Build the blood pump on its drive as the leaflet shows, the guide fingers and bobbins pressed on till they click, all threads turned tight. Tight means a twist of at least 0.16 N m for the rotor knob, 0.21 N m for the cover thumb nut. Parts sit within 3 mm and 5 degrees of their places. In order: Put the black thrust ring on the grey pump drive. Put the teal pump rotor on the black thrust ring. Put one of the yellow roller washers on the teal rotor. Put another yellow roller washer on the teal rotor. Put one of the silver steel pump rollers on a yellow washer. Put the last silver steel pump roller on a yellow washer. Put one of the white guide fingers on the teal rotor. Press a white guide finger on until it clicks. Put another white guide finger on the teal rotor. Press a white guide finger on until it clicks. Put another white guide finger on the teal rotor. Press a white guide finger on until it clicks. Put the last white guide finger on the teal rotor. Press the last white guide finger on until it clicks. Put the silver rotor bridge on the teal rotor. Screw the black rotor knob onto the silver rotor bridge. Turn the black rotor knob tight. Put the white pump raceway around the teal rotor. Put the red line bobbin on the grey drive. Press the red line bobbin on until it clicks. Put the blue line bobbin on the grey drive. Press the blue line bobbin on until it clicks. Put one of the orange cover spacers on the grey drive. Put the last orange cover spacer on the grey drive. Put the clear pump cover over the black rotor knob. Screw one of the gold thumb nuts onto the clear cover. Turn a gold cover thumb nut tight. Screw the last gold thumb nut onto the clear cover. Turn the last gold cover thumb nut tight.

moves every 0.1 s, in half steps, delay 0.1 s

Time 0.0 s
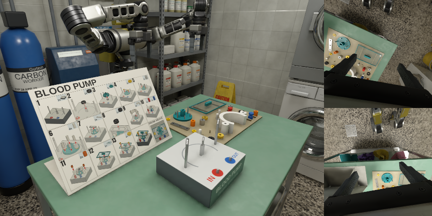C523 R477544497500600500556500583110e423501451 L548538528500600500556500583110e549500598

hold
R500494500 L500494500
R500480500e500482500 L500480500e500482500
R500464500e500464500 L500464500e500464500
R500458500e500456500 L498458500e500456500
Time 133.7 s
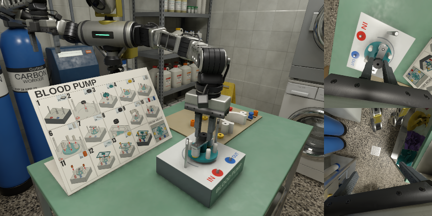C523 R375534481500600500595500470110e316491520 L531577375500600500417500556025e528524447

hold
hold
L502504500500544500500
L502504500500588500500
L502504500500602498500
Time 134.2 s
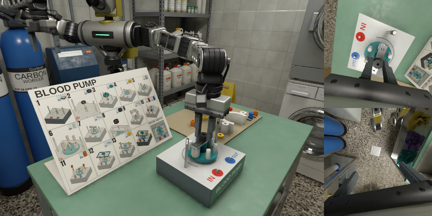C523 R375534481500600500595500470110e316491520 L531577375500600500426500567025e528524447

L502504500500602498500
L502504500500604500500e504494502
L502504500500604500500
L502504498500604498500
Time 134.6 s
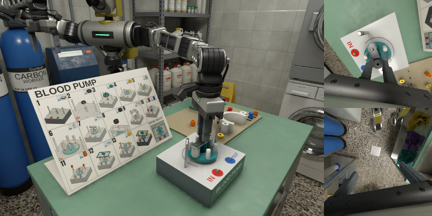C523 R375534481500600500595500470110e316491520 L531577375500600500493500600025e528524447

L502504498500604500500
L502502498498604500500
L502502498498604500500
L502502496500604500500
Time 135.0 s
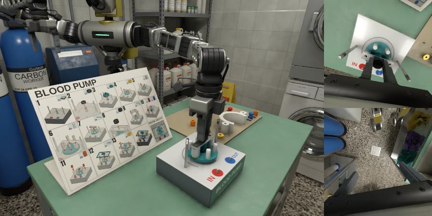C523 R375534481500600500595500470110e316491520 L531578376500600500566500575025e529524448

L502502496498604500500e502494502
L500502496498604500500
L500502496498604500500
L500502496498604500500
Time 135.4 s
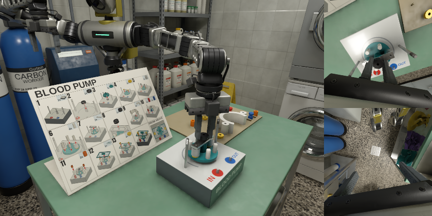C523 R375534481500600500595500470110e316491520 L531578376500600500600500507025e529523448

L500502496498602500500
L498502496498602500500
L498502496500604500500
L498502496500606500500e498492500
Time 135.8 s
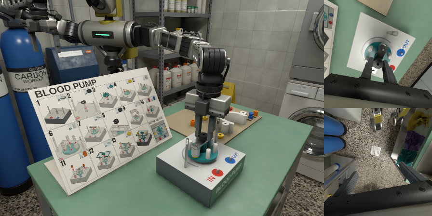C523 R375534481500600500595500470110e316491520 L531578376500600500576500435025e529523448

L498502496500604502500
L498502498500604502500
L498500498500604500500
L496500498500604500500
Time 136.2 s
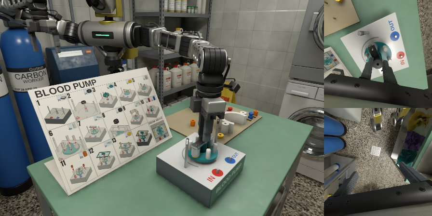C523 R375534481500600500595500470110e316491520 L531578375500600500507500400025e529522447

L496500498500602502500
L498500500500602502500
L498500500500604500500
L498500500500604500500
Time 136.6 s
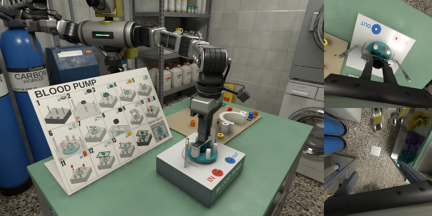C523 R375534481500600500595500470110e316491520 L531578375500600500435500424025e528523447

L498500500500596500500e500492500
L498500500500558500500
L498500500500520500500
hold
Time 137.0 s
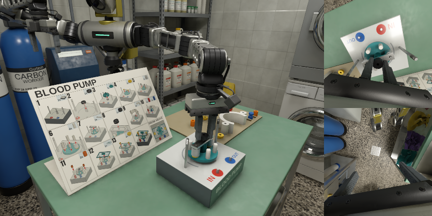C523 R375534481500600500595500470110e316491520 L531578375500600500402500478025e528522447

hold
L498500502500456500511
L498500502500412500500
L502500500500398500500
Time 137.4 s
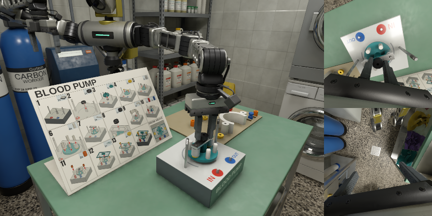C523 R375534481500600500595500470110e316491520 L531578375500600500405500468036e528522447

L502500500500398500500
L500500500500396500500
L500500500500396500500
L500500500500398502500e502496500
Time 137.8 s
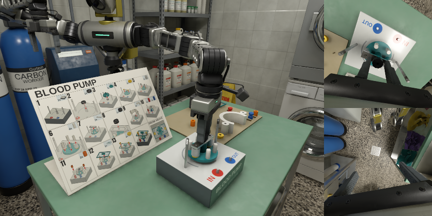C523 R375534481500600500595500470110e316491520 L531578375500600500456500410036e529523447

L500500500500398502500
L502500500500398500500
L500500500500398500500
L500500500500396500500
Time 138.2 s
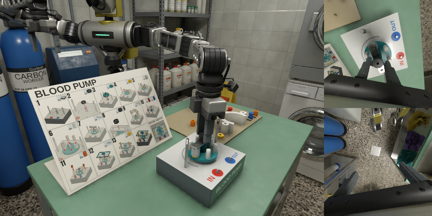C523 R375534481500600500595500470110e316491520 L531578375499600499532500405036e529523448

L500500500502396500500
L500500500502398500500e496496498
L500500500500398500500
L500500500498398500500
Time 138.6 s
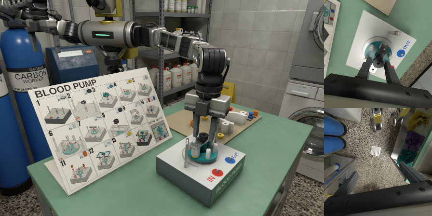C523 R375534481500600500595500470110e316491520 L531578375500600500590500456036e529523447

L502500500500398500500
L500500500500396502500
L498500500500396500500
L502500500500398500500e500494500
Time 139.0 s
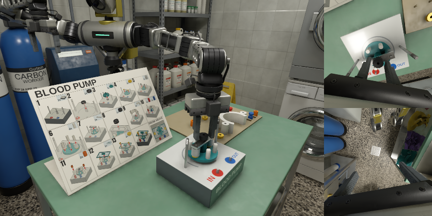C523 R375534481500600500595500470110e316491520 L531578375500600499595500533036e529524448

L500500500500398500500
L500500500500398500500
L500502500500398500500
L500500500500396500500
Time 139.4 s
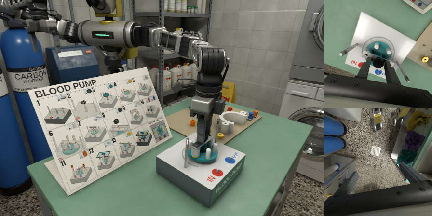C523 R375534481500600500595500470110e316491520 L531578375501600500544500590036e529523447

L500500500500398500500
L500500500500398500500
L500500500500398500500
L498500500500398500500e500494502
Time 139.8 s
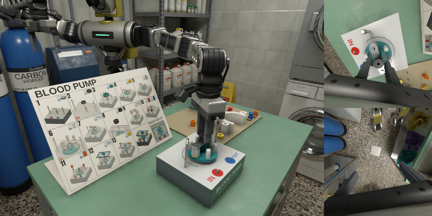C523 R375534481500600500595500470110e316491520 L531578375501600501468500595036e528524447

L500500500500404500500
L502498500498440500500
L500500500500486500464
L500500500500540500500
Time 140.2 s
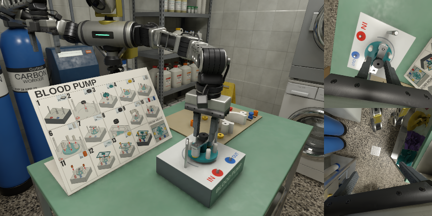C523 R375534481500600500595500470110e316491520 L531578375500600501417500556036e528523447

L500500498500584500500
L500500498500602500500
L500500498500604500500
L500500498500604500500
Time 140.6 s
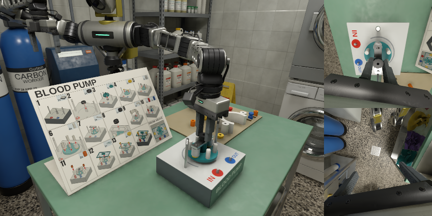C523 R375534481500600500595500470110e316491520 L531578375501600501455500589025e528524447

L500500498500602500500
L500500498500602500500e502494502
L500500498500604500500
L500500498500604500500
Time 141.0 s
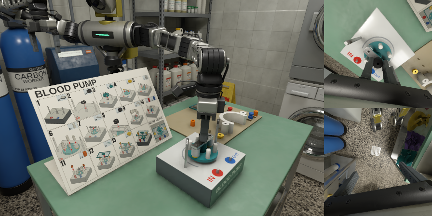C523 R375534481500600500595500470110e316491520 L531578375501600500531500595025e528523447

L500500498500604500500
L500500498500602500500
L500500498500602500500
L500500498500604500500
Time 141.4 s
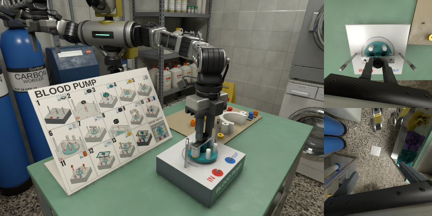C523 R375534481500600500595500470110e316491520 L531578375501600500589500545025e529524448

L500500498500604500500e500492498
L500500498500604500500
L500500498500602500500
L500500498500602500500
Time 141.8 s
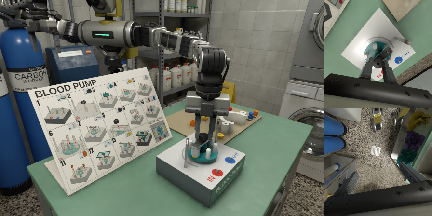C523 R375534481500600500595500470110e316491520 L531578375500600499595500468025e529523448

L500500498500604500500
L500500498500604500500
L500500498500604500500
L500500498500602500500
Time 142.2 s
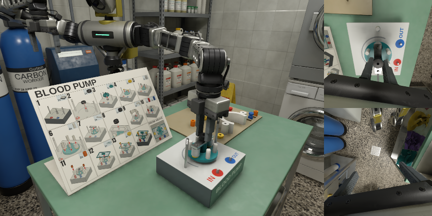C523 R375534481500600500595500470110e316491520 L531578375500600499545500411025e529523448

L500500498500602500500e498492500
L500500498500604500500
L500500498500604500500
L500500498500602500500
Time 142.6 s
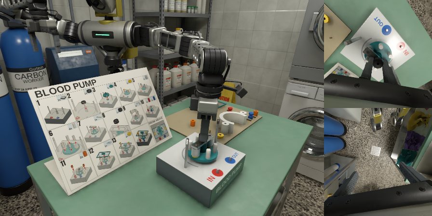C523 R375534481500600500595500470110e316491520 L531578375499600500468500405025e529522447

L500500498500602500500
L500500498500604500500
L500500498500596500500
L500500498500560500500
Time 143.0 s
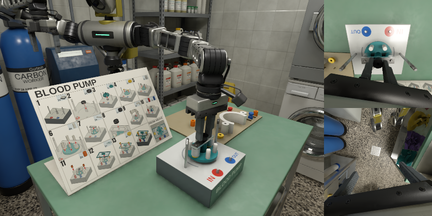C523 R375534481500600500595500470110e316491520 L531578375499600501411500455025e528523447

hold
hold
hold
L500500500500500500500
hold
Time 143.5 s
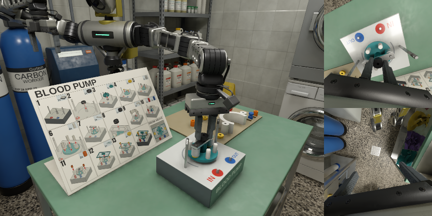C523 R375534481500600500595500470110e316491520 L531578375500600501402500480025e528523447

hold
hold
L500500500500456500511
L500500500500412500500
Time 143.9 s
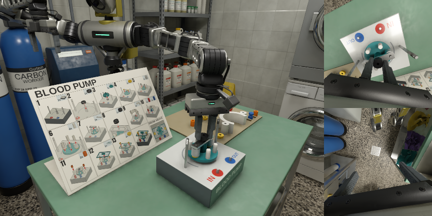C523 R375534481500600500595500470110e316491520 L531578375500600501403500476025e528523447

L500500500500398500500
L500500500500398500500
L500500500500396500500
L500500500500396500500
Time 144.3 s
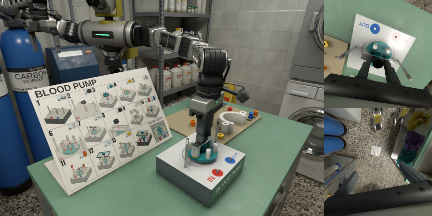C523 R375534481500600500595500470110e316491520 L531578375499600500447500415036e528524447

L500500500500398500500e504496502
L500500500500398500500
L500500500500398500500
L500500500500398500500
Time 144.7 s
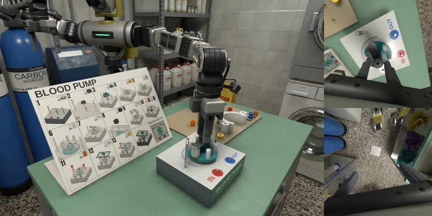C523 R375534481500600500595500470110e316491520 L531578375499600499523500403036e529524448

L500500500500396500500
L502500500500396500500
L500500500500398500500
L500500500500398502500e500498498
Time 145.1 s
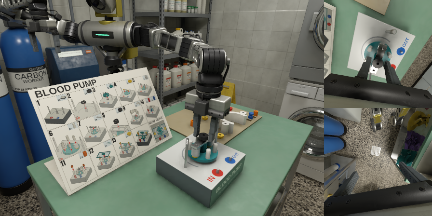C523 R375534481500600500595500470110e316491520 L531578375500600499585499447036e529525448

L500500500500398502500
L500500500500396500500
L500500500500396500500
L500500500500398500500
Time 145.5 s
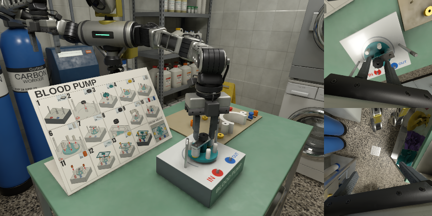C523 R375534481500600500595500470110e316491520 L531578375500600499597500523036e529525448

L500500500500398500500e498498496
L500500500500398500500
L500500500500398502500
L500502500500398502500
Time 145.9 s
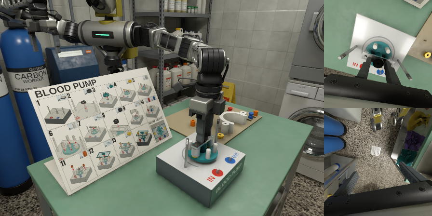C523 R375534481500600500595500470110e316491520 L531578375501600500553500585036e529525448

L500500500500398500500e500496500
L500500500500398500500
L500500500500396500500
L500500500500396500500
